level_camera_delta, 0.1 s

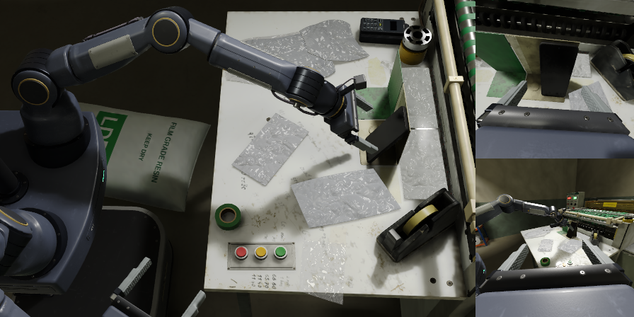R -169 957 327, 54 7 84, 84 -5 -54, 110. L 250 1121 750, 71 71 -2, -3 0 -100, 110. Camera 1232, -5 86 52, 100 5 0

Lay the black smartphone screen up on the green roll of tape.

R500500500 L522516499
